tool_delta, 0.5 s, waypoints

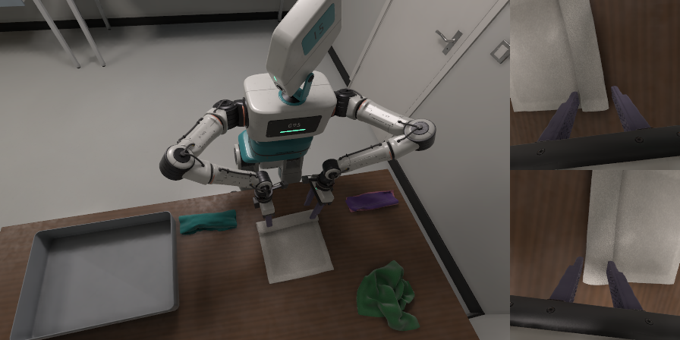R 121 1030 371, 18 97 -18, 19 -22 -96, 44. L 310 1030 417, -10 97 -24, -20 22 96, 60. Base. Camera 1888, 5 86 51, 100 -6 0

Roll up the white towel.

R495491534500496500497 L495511534499496500482 B500500500
